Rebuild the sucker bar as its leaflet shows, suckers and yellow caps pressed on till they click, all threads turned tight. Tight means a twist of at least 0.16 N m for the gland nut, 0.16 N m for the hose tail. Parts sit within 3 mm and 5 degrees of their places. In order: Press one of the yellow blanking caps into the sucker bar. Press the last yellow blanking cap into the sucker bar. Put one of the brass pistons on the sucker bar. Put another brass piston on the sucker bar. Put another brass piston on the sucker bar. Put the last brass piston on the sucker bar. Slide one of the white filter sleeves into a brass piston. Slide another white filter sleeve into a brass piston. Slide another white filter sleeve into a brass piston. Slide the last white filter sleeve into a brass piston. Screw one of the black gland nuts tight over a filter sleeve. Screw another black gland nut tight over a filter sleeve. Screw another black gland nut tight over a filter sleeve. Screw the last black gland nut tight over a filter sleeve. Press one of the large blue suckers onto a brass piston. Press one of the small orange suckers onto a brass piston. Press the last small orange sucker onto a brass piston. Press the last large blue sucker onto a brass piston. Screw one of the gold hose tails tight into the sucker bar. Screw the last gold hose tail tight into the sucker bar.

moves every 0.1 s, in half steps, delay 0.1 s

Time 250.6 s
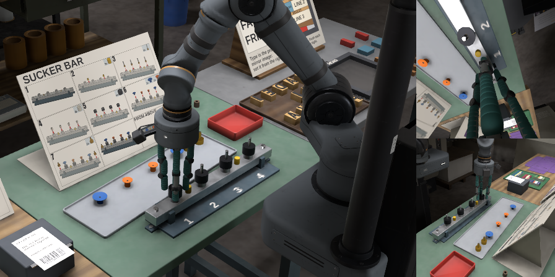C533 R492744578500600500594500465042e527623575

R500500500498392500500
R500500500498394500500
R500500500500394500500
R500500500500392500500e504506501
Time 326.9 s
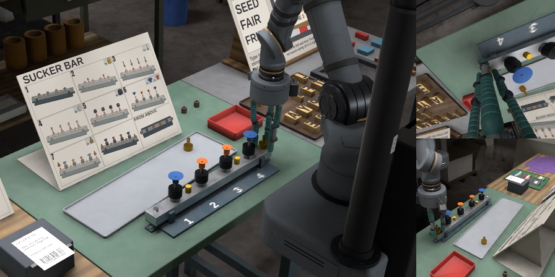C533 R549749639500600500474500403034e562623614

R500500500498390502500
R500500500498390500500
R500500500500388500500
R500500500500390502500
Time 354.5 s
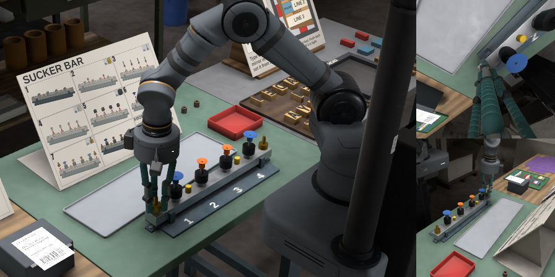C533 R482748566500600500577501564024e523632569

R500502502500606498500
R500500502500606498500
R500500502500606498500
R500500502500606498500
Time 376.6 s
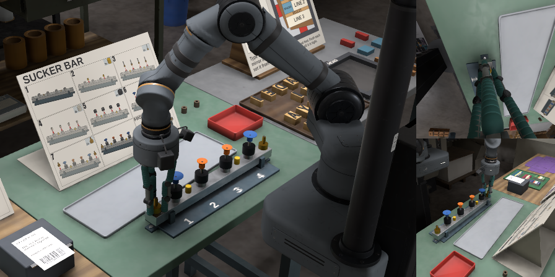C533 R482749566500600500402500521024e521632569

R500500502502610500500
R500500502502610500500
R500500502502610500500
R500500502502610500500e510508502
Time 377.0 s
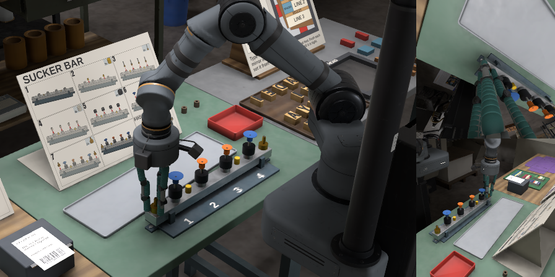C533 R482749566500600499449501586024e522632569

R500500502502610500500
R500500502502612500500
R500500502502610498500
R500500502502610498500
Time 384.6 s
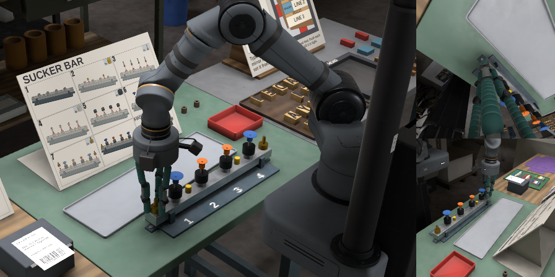C533 R482749566501600500433501574024e522633569

R500500502502594500500
R500500502502576500500
R500500502502556500500
R500500502500534500500
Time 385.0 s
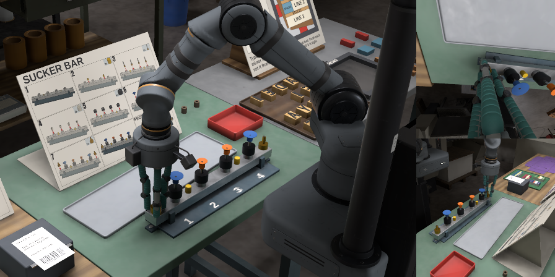C533 R481749566500600500489500599025e522633569

R500500500500514500500
hold
hold
R500500502498502500510
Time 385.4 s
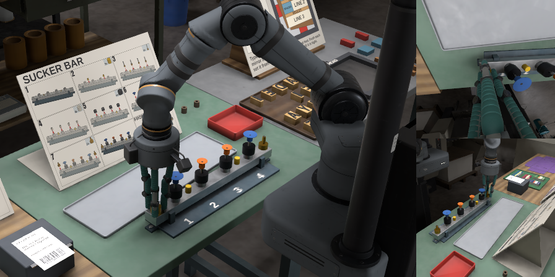C533 R482749566500600500503500600024e522633569

hold
R500500500
hold
hold
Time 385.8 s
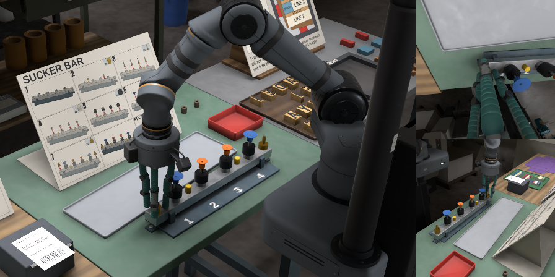C533 R482749567500600500504500600034e523633569

hold
hold
R500480500
R500458500
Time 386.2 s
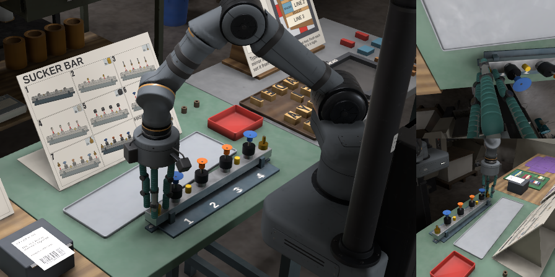C533 R482749566500600500504500600034e523633569

R500428500
R500408500500500500535
R500396500
R500400500
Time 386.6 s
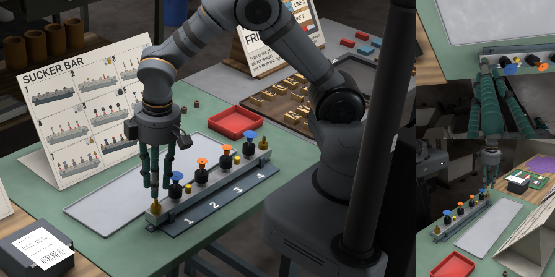C533 R482735566499600499504501600034e529625570

R498420500
R498446500
R500474500
hold
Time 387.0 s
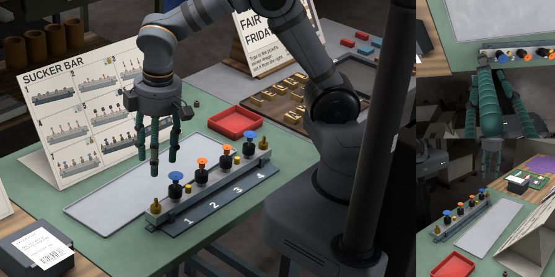C533 R482717566499600499504501600067e535618570

hold
hold
hold
hold
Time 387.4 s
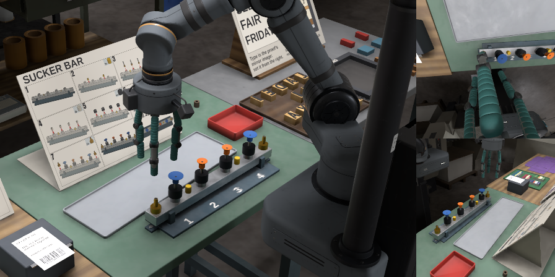C533 R482717567500600500504500600069e535618570

hold
hold
hold
hold
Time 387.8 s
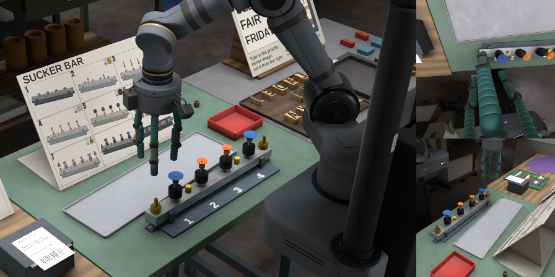C533 R482717567500600500504500600069e535618570

done
